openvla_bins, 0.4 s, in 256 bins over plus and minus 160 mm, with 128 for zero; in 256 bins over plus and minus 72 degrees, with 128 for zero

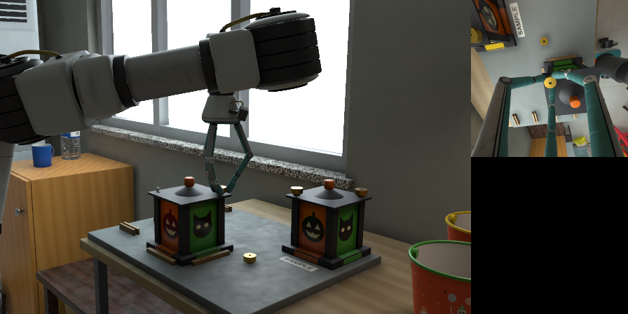R -31 68 1077, -1 98 18, -100 0 -5, 20, tips 0 -15 198, 17 2 198, -11 14 198. Base. Camera 1224, 1 -98 -18

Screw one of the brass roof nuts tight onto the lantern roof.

128 128 128 128 128 128 7 128 128 128 127 131 128 127 126 128 128 128 128
